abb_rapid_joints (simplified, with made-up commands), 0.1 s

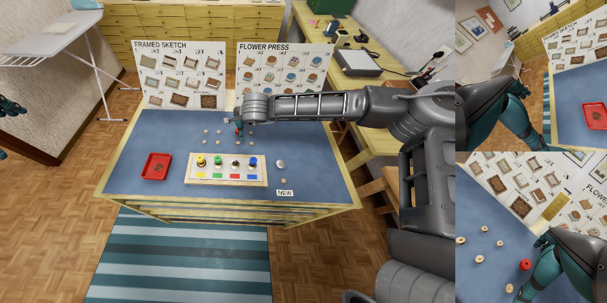R joints 110 51 -117 107 -119 65 -100, 594 -245 939, -1 0 -100, 97 -26 -1, 72, tips 15 -12 123, 15 106 123, 6 43 74, -10 40 66. L joints 99 53 -61 98 75 -98 40, 560 272 1213, 0 0 -100, -100 0 0, 96, tips 15 12 123, 21 -106 124, 4 -106 125, -13 -107 122. Torso joints 520. Base. Head -24 58. Camera 223 -28 1430, 49 -22 -85, -41 -91 0
T_ROB_R: MoveAbsJ [109.7,51.1,-116.8,107.2,-118.8,65.1,-99.8], v10, fine, tool0;
T_ROB_R: g_MoveTo 71.8;
T_ROB_R: Set_thumb [15.1,-12.4,123.0];
T_ROB_R: Set_index [15.1,105.6,123.4];
T_ROB_R: Set_middle [5.7,43.2,74.3];
T_ROB_R: Set_ring [-9.8,39.8,65.7];
T_ROB_L: MoveAbsJ [99.3,52.8,-61.4,98.3,74.6,-98.0,40.4], v10, fine, tool0;
T_ROB_L: g_MoveTo 96.0;
T_ROB_L: Set_thumb [15.1,12.0,123.1];
T_ROB_L: Set_index [21.1,-105.7,124.2];
T_ROB_L: Set_middle [4.0,-106.2,125.3];
T_ROB_L: Set_ring [-12.5,-106.9,121.5];
Set_torso [520.2];
Set_base [0.0,0.0,0.0];
Set_head [-24.1,57.9];

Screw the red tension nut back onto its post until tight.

T_ROB_R: MoveAbsJ [107.2,50.1,-117.2,103.0,-119.9,62.0,-101.1], v200, fine, tool0;
T_ROB_R: g_MoveTo 71.4;
T_ROB_R: Set_thumb [14.9,-12.4,123.0];
T_ROB_R: Set_index [15.4,105.4,123.7];
T_ROB_R: Set_middle [5.7,43.2,73.8];
T_ROB_R: Set_ring [-9.8,39.9,65.2];
Set_base [-0.1,0.1,0.0];
